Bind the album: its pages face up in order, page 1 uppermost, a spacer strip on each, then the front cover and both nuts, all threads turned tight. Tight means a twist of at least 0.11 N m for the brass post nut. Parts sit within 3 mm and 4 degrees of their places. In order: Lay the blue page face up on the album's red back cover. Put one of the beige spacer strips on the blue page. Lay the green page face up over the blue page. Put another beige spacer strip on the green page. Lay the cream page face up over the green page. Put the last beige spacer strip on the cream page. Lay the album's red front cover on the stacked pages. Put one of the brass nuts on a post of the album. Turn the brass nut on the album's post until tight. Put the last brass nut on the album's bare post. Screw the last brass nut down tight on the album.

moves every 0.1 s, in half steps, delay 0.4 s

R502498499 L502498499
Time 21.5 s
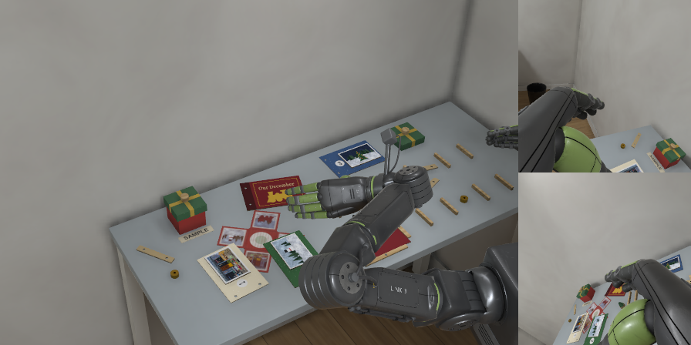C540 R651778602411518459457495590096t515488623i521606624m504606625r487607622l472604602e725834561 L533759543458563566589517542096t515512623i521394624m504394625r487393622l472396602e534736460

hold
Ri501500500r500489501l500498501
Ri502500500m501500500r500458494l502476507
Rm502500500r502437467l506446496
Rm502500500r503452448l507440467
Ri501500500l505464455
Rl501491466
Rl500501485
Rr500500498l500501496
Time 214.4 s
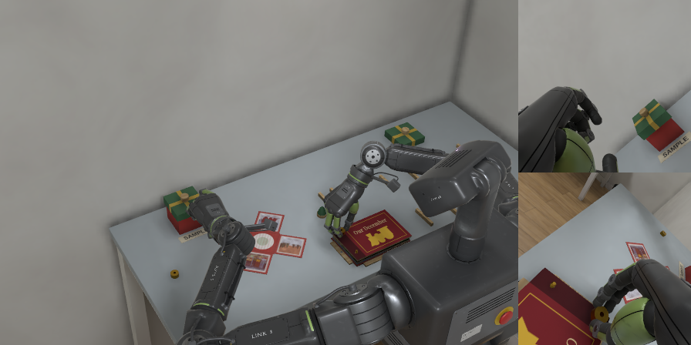C540 R557849607500600499419500441013t515532625i523559625m506561625r490542556l478542551e647803606 L469815580465582546531556423024t516480607i516426608m506457574r490460566l478460559e476797464

R504500501
R504504501
R502506499
R501506498
R502498499
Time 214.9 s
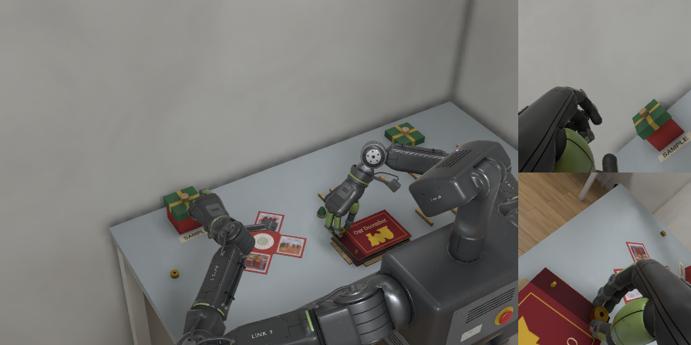C540 R557849607500600500419500441013t515532625i523559625m506561625r490543556l478542551e647803606 L469815580465582546531556423024t516480607i516426608m506457574r490460566l478460559e476797464

hold
hold
hold
hold
hold
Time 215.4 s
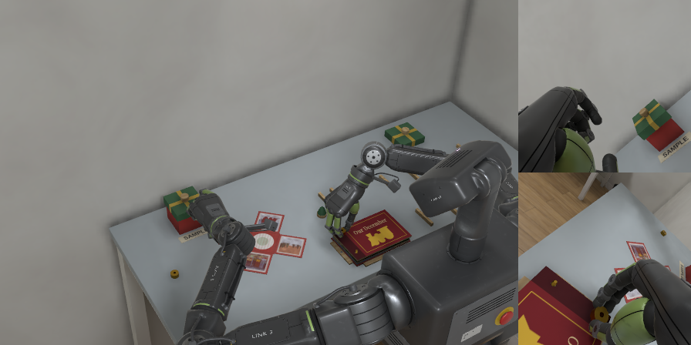C540 R557849607500600500419500441013t515531625i523559625m506560625r490543556l478542551e647803606 L469815580465582546531556423024t516480607i516426608m506457574r490460566l478460559e476797464

hold
hold
hold
R504500501
hold
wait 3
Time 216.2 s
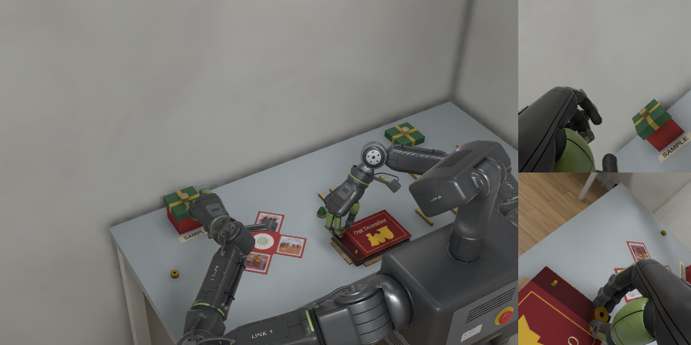C540 R557849607500600500419500441013t515531625i523559625m506560625r490543556l478542551e647803606 L469815580465582546531556423024t516480607i516426608m506457574r490460566l478460559e476797464

R502498499
hold
R505500497
hold
hold
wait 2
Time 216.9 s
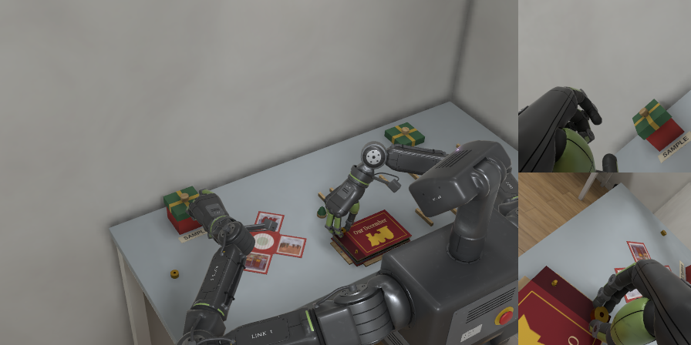C540 R557849607500600499419500441013t515531625i523559625m506560625r490543556l478542551e648803606 L469815580465582546531556423024t516480607i516426608m506457574r490460566l478460559e476797464

hold
R501498498
hold
R499500498
hold
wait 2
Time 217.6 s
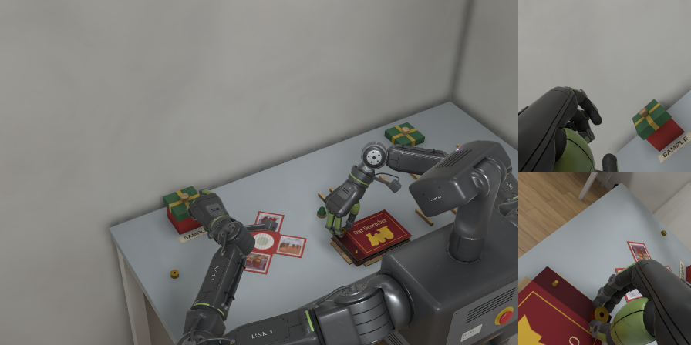C540 R558849607500600499419500441013t515531625i523559625m506560625r490543556l478542551e648803606 L469815580465582546531556423024t516480607i516426608m506457574r490460566l478460559e476797464

hold
Ri499494498m499492496
R501498498
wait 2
R502498501
hold
R501500502
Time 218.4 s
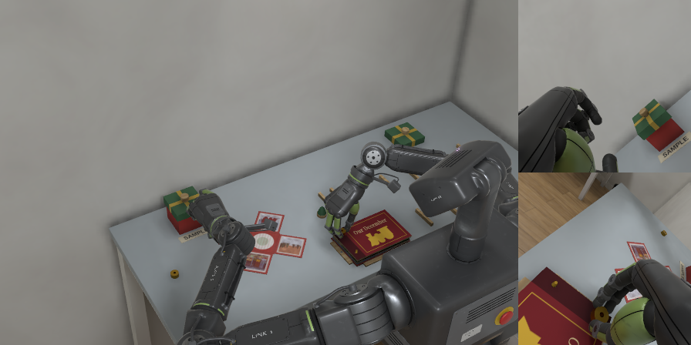C540 R557849607500600499419500441013t516531625i523559625m505560625r490543556l478542551e647803606 L469815580465582546531556423024t516480607i516426608m506457574r490460566l478460559e476797464

hold
hold
hold
hold
hold
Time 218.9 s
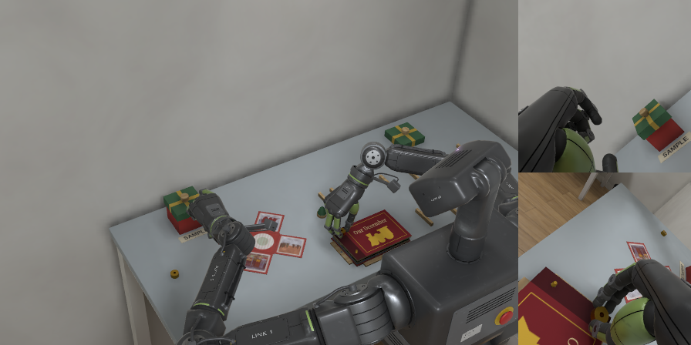C540 R557849607500600499419500441013t516531625i523559625m505560625r490543556l478542551e647803606 L469815580465582546531556423024t516480607i516426608m506457574r490460566l478460559e476797464

hold
R503498503
hold
R504500501
R504500501502500501500
Rt500515495
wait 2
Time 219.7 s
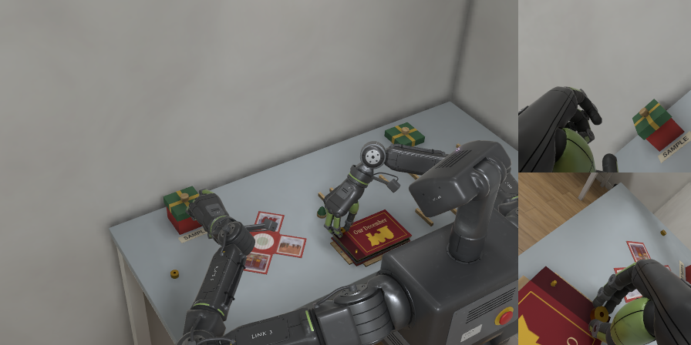C540 R557849607500600499419500441013t516531625i523559625m505560625r490543556l478542551e647803606 L469815580465582546531556423024t516480607i516426608m506457574r490460566l478460559e476797464

R502496499
R501494496
R501494496
hold
hold
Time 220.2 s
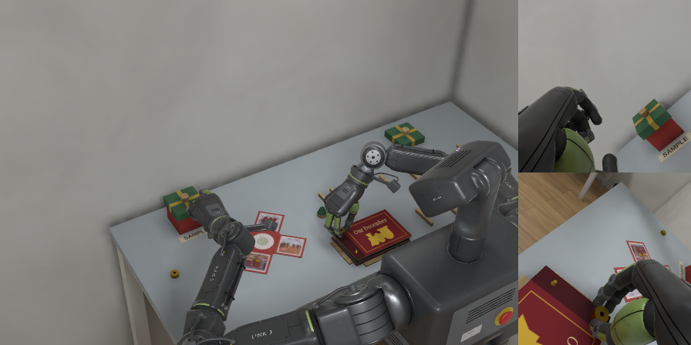C540 R557849608500600500419500441013t515532624i523559625m505561625r490543556l478542551e647803606 L469815580465582546531556423024t516480607i516426608m506457574r490460566l478460559e476797464

hold
hold
R502502499
R502504499
R502506499
R501506498
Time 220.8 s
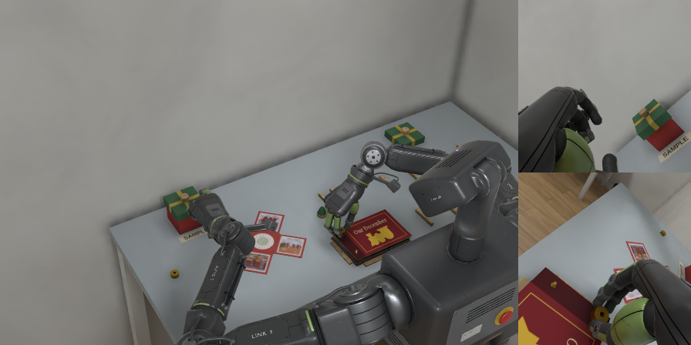C540 R557849607500600500419500441013t515532624i523559625m505561625r490543556l478542551e647803606 L469815580465582546531556423024t516480607i516426608m506457574r490460566l478460559e476797464

R502506499
R502504499
R502498499
hold
hold
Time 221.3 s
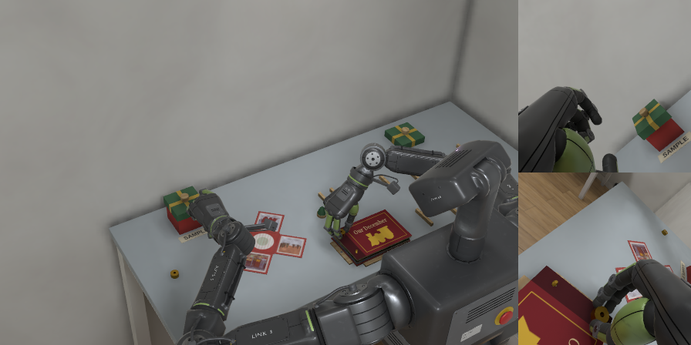C540 R557851607500600500419500441013t515532624i523559625m505560625r490543556l478542551e647804606 L469815580465582546531556423024t516480607i516426608m506457574r490460566l478460559e476797464

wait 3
R502498499500528500500
R502498501500558500500
R502498501500568500500
R502498501500568500500
R502498501500568500500
R502500501500570500500
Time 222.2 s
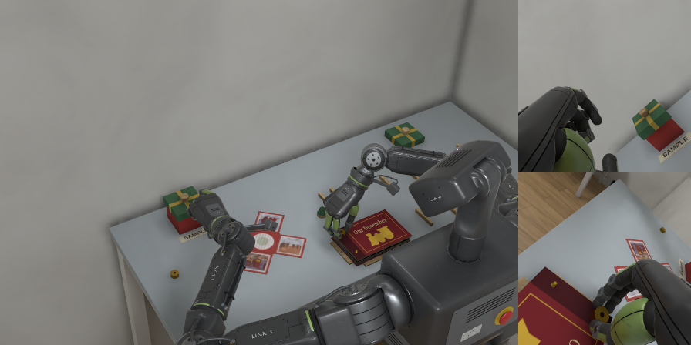C540 R557850607500600500415500448013t515531624i523559625m505560625r490543556l478542551e649804606 L469815580465582546531556423024t516480607i516426608m506457574r490460566l478460559e476797464

R502500501502570501500
R504498501502570501500
R504498501500570500500
R504498501500570500500
R504498501500570500500
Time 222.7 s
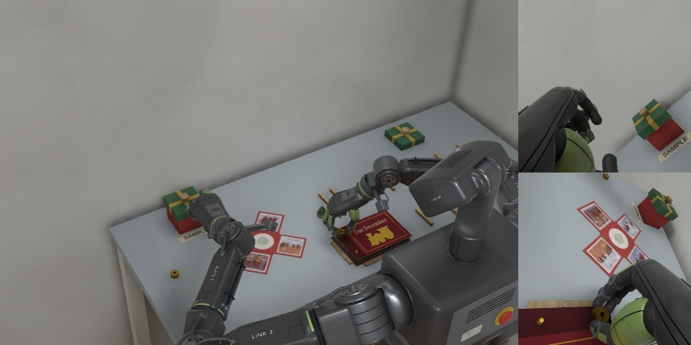C540 R557850607500600500400500509013t515532624i523559625m505561625r490543556l478542551e657804605 L469815580465582546531556423024t516480607i516426608m506457574r490460566l478460559e476797464

R504498501500568500500e454518495
R504498501500568500500
R504498501501570498500
R504498501501570498500
R504498499501568498500
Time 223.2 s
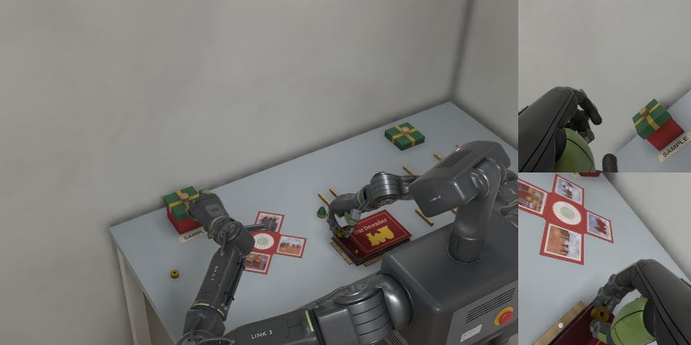C540 R557851607499600500431500572013t515532624i523559625m505561625r490543556l478542551e649811603 L469815580465582546531556423024t516480607i516426608m506457574r490460566l478460559e476797464

R504498499501568498500e437512482
R504498499501564498500
R506498500501540498500
hold
R506498500500502500500
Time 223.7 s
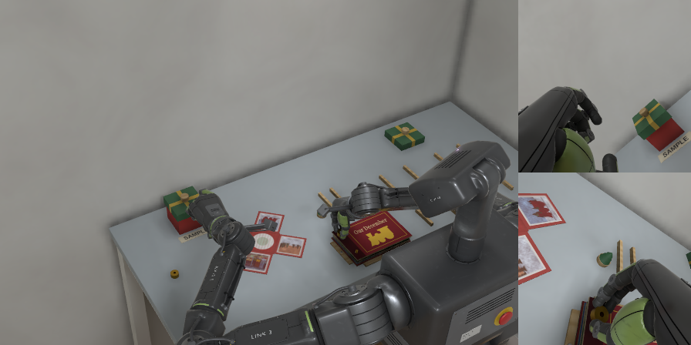C540 R557851607499600500481500598013t515532624i523559625m506561625r490543556l478542551e636816600 L469815580465582546531556423024t516480607i516426608m506457574r490460566l478460559e476797465

hold
R502498499
hold
hold
hold
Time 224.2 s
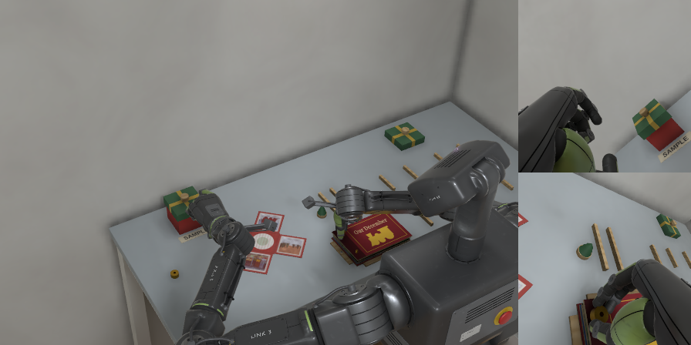C540 R557851607499600500513500599013t516532624i524559625m506560625r490543556l478542551e628817597 L469815580465582546531556423024t516480607i516426608m506457574r490460566l478460559e476797465

R502498499500500500500
hold
hold
hold
Rt500514496i499493498m500493497
Rt500507498i499497499m500496498
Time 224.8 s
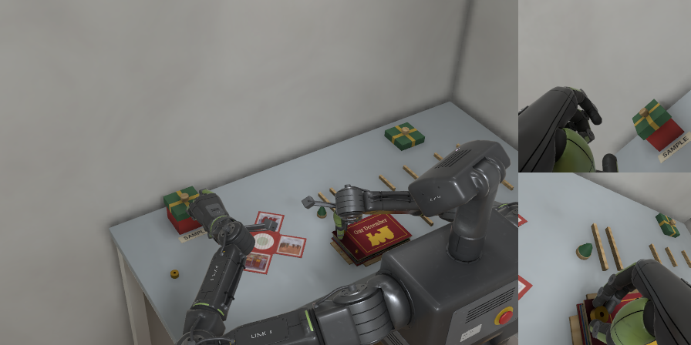C540 R557851607500600500513500599013t515532624i523559625m505561625r490543556l478542551e627817597 L469815580465582546531556423024t516480607i516426608m506457574r490460566l478460559e476797465

Rt500499500i500501500m500501500
Rt500498500i500503500m500502500
Rt500496500i500504500m500504500
Rt500493500i500509500m500508500r500499502l500499502
Rt500495500i500507500m500506500r500497504l500499503
Rr500498506l501498506
Rr500500504l500499504
Rm501500500r500500503l500500503
Rr500500502l500500502
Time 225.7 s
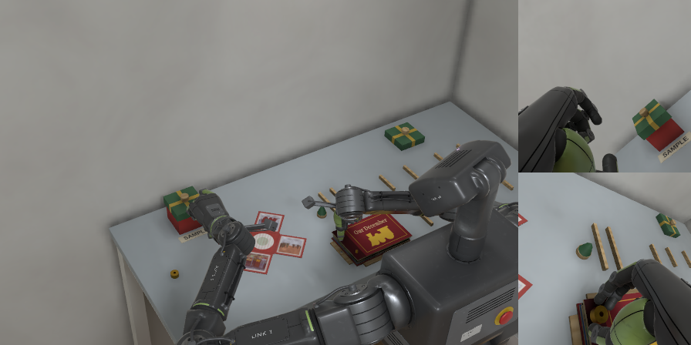C540 R557851607500600500513500599027t515525625i524567625m506568625r490542557l478541552e628817597 L469815580465582546531556423024t516480607i516426608m506457574r490460566l478460559e476797464

R502496501r500500502
R504492499500498500500r500500502
R504486499r500500502l501500501e502486509
R504480501e500474515
R502482501l500499501e499476512
Rl500499501e500488506
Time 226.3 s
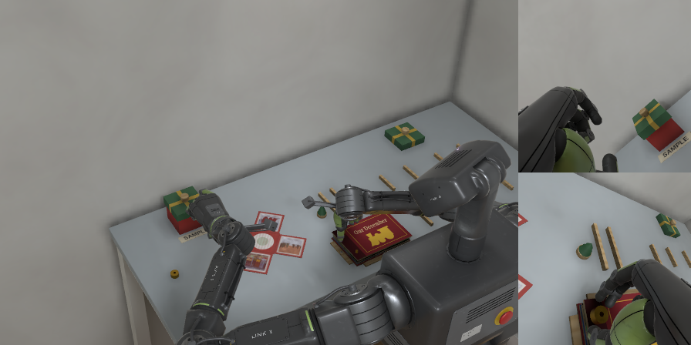C540 R557850607500600500513500599030t515524624i524569625m507569625r490541564l478540558e628817597 L469815580465582546531556423024t516480607i516426608m506457574r490460566l478460559e476797464

hold
hold
hold
Rt500499500i500503500m500499500
Rt500491501i499512502m499490494
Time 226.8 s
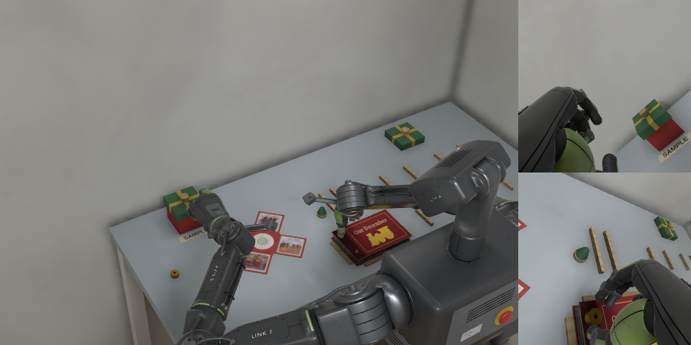C540 R557847607500600500512500599030t515524624i524569625m507569625r490541566l478539560e628813599 L469815580465582546531556423024t516480607i516426608m506457574r490460566l478460559e476797464

Rt500478502i497523502m498479477
Rt500473500i495529499m499479462
Rt500474497i494521497m502487464
Ri494512496m501495478
Ri497505498m500498492
Rm500500494
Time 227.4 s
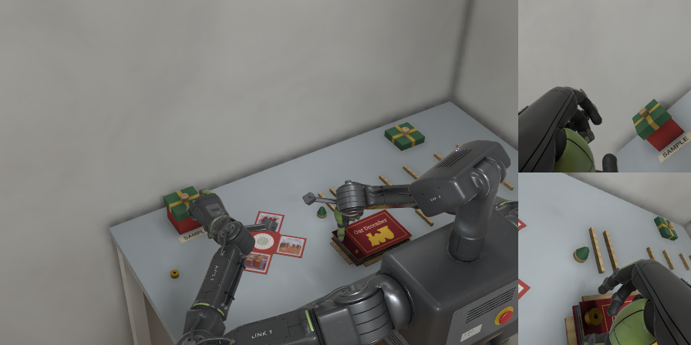C540 R557847607500600500512500599053t515503626i521594627m505548600r490541566l479539560e628813599 L469815580465582546531556423024t516480607i516426608m506457574r490460566l478460559e476797464

hold
Rt500502501i500499501
R502502499t500516502i499488502
R502508499t500511501i499488502
R504512499t500511500i500489500
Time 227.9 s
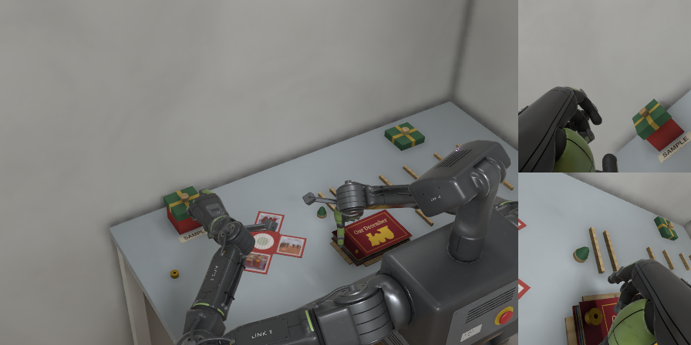C540 R557847607500600500512500599072t515488623i515606624m506543575r490541566l479539560e628813599 L469815580465582546531556423024t516480607i516426608m506457574r490460566l478460559e476797464

R504512499
R502508499t500503498i500498498
R502502499t500504498i500493499
Rt500510500i500489500
Rt500512500i500488500
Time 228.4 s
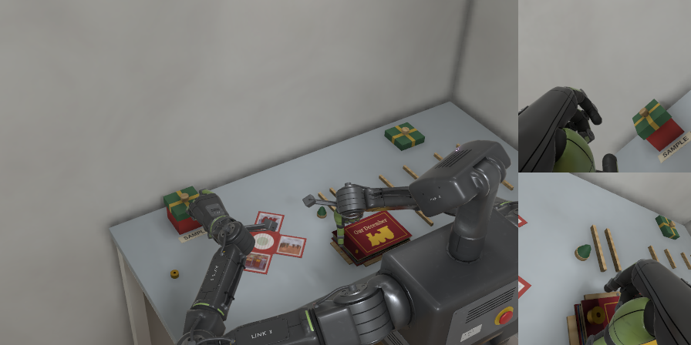C540 R557850607500600500512500599048t515504626i515589626m506544574r490541566l479539560e628814599 L469815580465582546531556423024t516480607i516426608m506457574r490460566l478460559e476797464

Rt500512500i500488500
Rt500510500i500495500
Rt500508500i500494500
Rt500501500i500494499
Rt500499500i500498500
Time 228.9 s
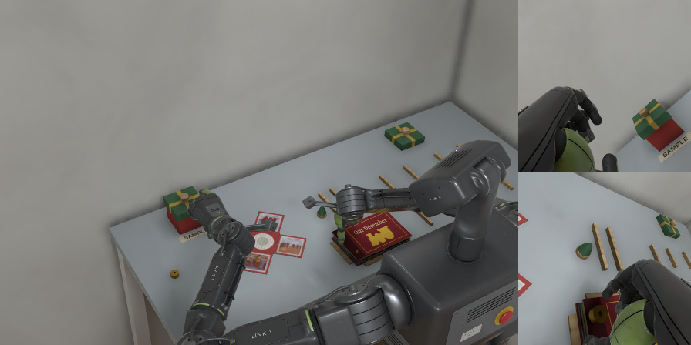C540 R557850607500600500512500599029t515516624i515575626m506543574r490541566l479539560e628814599 L469815580465582546531556423024t516480607i516426608m506457574r490460566l478460559e476797464

Rt500504500i500495500
hold
Rt500505500i500495500
Rt500505500i500495500
Rt500505500i500495500
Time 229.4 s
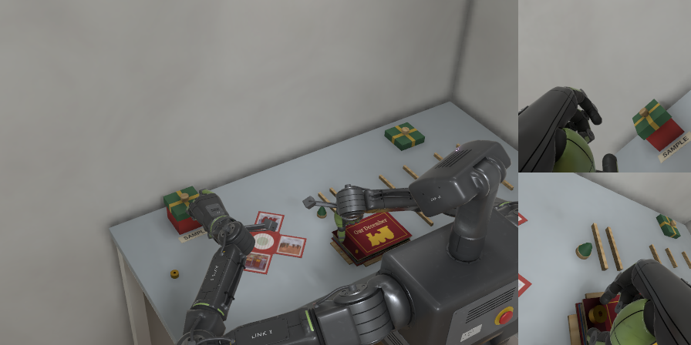C540 R557850607500600500512500599021t515521624i515570625m506543574r490541566l479539560e628814599 L469815580465582546531556423024t516480607i516426608m506457574r490460566l478460559e476797464

Rt500505500i500494500
Rt500505500i500499500
Rt500504499i501495498
Rt501508498i502490497m500500497r500500498l500501498
Rt501511496i502486495r500500497l501500497
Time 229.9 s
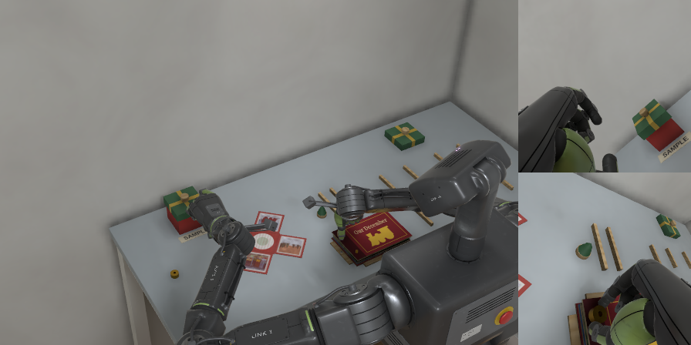C540 R557850607500600500512500599009t515529625i515563626m506543574r490541566l479539560e628814599 L469815580465582546531556423024t516480607i516426608m506457574r490460566l478460559e476797464

Ri502487496m500500497l501500497
Rm500500497r500500497l501501497
Ri502489497m500500497r500500497l501500498
Rm500500497r500500497l500500498
Rm500500497r500500497l500500498
hold
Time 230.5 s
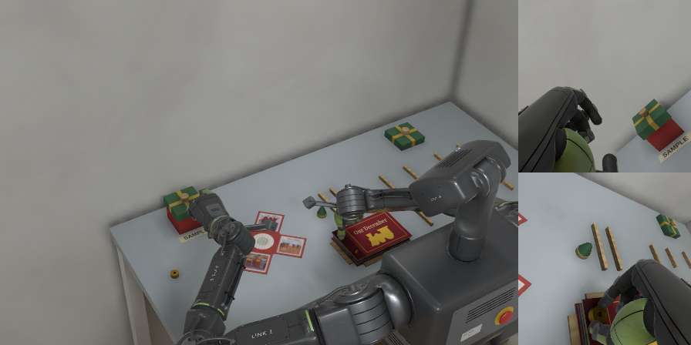C540 R557851607500600500512500599008t515530624i516562625m506544571r490541562l479540556e628814599 L469815580465582546531556423024t516480607i516426608m506457574r490460566l478460559e476797464

Rm500500497r500501497l500501498
hold
Rm500500497l500501498
Rm500501498r499501499
hold
hold
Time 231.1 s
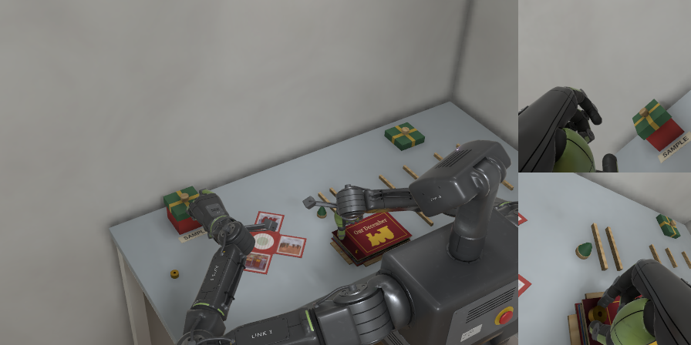C540 R557851607500600500512500599008t515530624i516562626m506544566r490541558l479540553e628814599 L469815580465582546531556423024t516480607i516426608m506457574r490460566l478460559e476797464

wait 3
Rt501509497i501491497m500500501r500500501l500500501
Rt500498500i500502500m500500502r500499502
Rt499495500i501505500m500500503r500499502l500499502
Rt495497500i505503500r500500502l501499502
Rt490501500i510500500m500500502r500500502
Rt487505500i512495500m500500502r500500502l501500502
Rt490507500i510494500
Rt497508500i503492499r500500501
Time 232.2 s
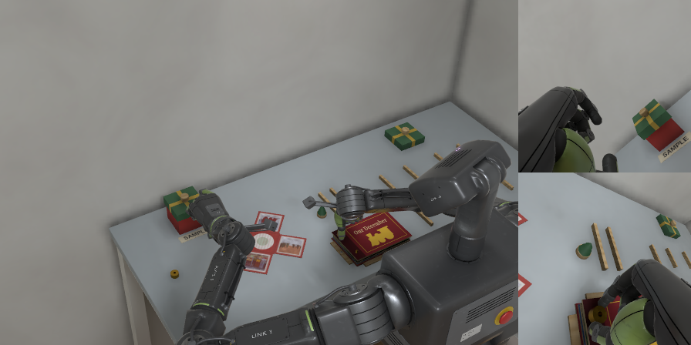C540 R557850607500600500512500599012t515528624i516564626m506545565r490541558l478541552e628814599 L469815580465582546531556423024t516480607i516426608m506457574r490460566l478460559e476797464

Rt505510499i496490498m500500501r500500501
Rt510512499i493487497
Rt511507500i494491498m500500501r500500501l500500501
hold
Rt510507498i494492496
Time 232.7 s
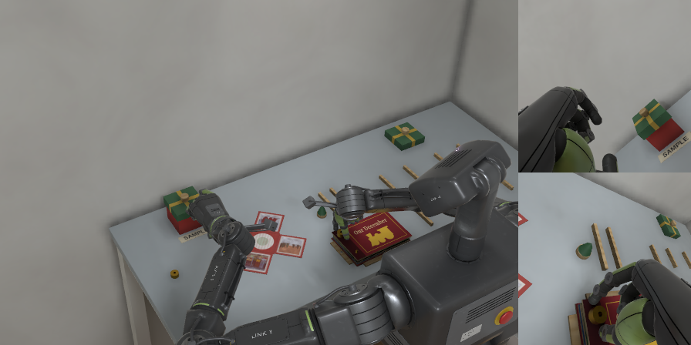C540 R557850607500600500512500599004t501533624i531559625m506545568r490541561l479540555e628814599 L469815580465582546531556423024t516480607i516426608m506457574r490460566l478460559e476797464

Rt510508498m500500501
Rt511509497i494491496
Rt512510497i495490496
Rt512511496i495490496
Rt511512496i496489496
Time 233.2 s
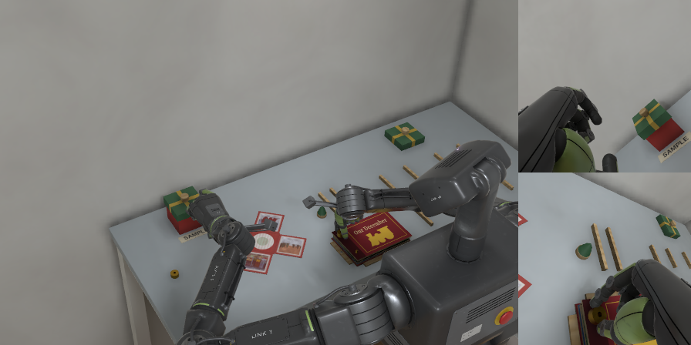C540 R557850607500600500512500599003t505534625i525558626m506545569r490541562l478540556e628814599 L469815580465582546531556423024t516480607i516426608m506457574r490460566l478460559e476797464

Rr500500501
Rt503499500i498501500
Rt502497500i499504500
Rt501495500i499505500
Rt498497499i502503499
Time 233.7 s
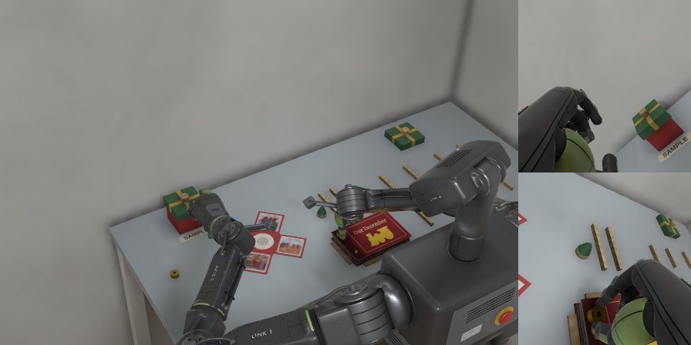C540 R557851607500600500512500599007t514531625i517561626m506545570r490541562l478540556e628814599 L469815580465582546531556423024t516480607i516426608m506457574r490460566l478460559e476797465

Rt492499500i508501500
Rt487504500i513497500
Rt487507500i513493500
Rt493508499i507492499
Rt502510499i499491498
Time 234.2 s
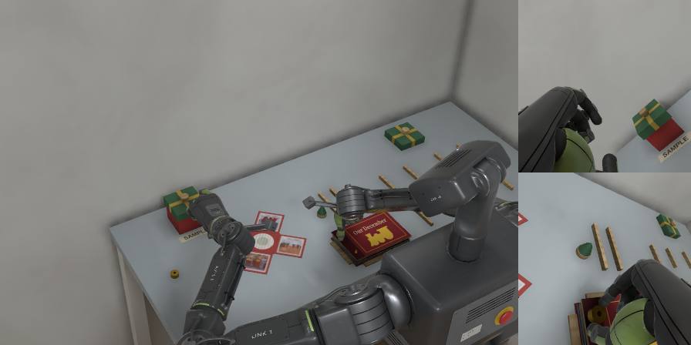C540 R557850607500600500512500599014t514526624i517566625m506545570r490541563l478540556e628814599 L469815580465582546531556423024t516480607i516426608m506457574r490460566l478460559e476797464

Rt508512499i493489497
Rt509511499i492488497
Rt510506500i495491498
Rt510506499i495491497
Rt511507498i495491496
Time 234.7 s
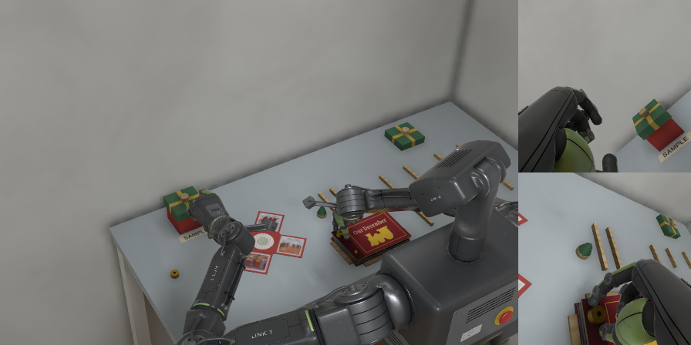C540 R557850607500600500512500599000t503536624i530557625m506545570r490541563l478540556e628814599 L469815580465582546531556423024t516480607i516426608m506457574r490460566l478460559e476797464

Rt510508497i494491495
Rt510509496i494490495
Rt510510496
Rt510511496i496489496
Ri497488496
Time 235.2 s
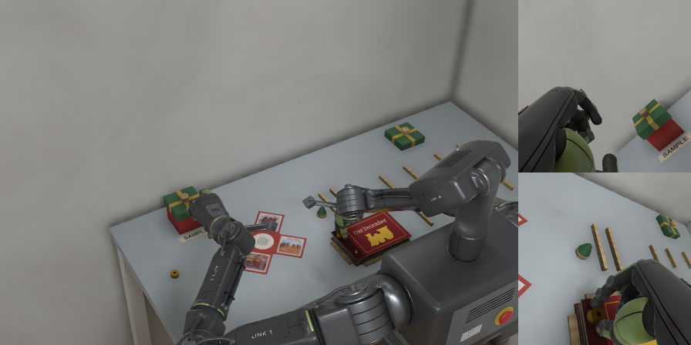C540 R557850607500600500512500599003t507534625i525559626m506545570r490541563l478540556e628814599 L469815580465582546531556423024t516480607i516426608m506457574r490460566l478460559e476797465

Rt507513496
Rt501498500i498503500
Rt500495500i499506500
Rt499495500i501505500
Rt494498500i506503500
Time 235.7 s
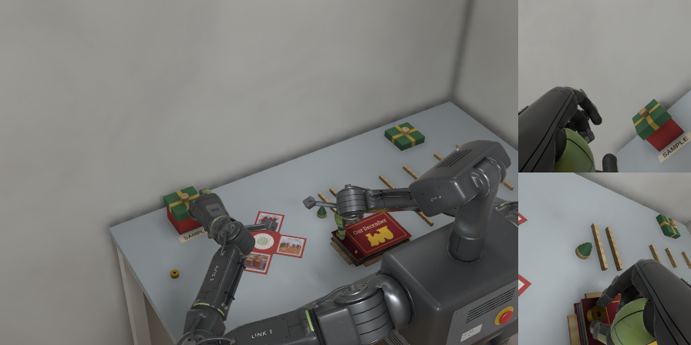C540 R557851607500600500512500599007t515531624i517561626m506545570r490541563l478540556e628814599 L469815580465582546531556423024t516480607i516426608m506457574r490460566l478460559e476797464

Rt488502500i511498500
Rt486506500i513494500
Rt490508500i509492500
Rt498509499i502492499
Rt506511499i495489498
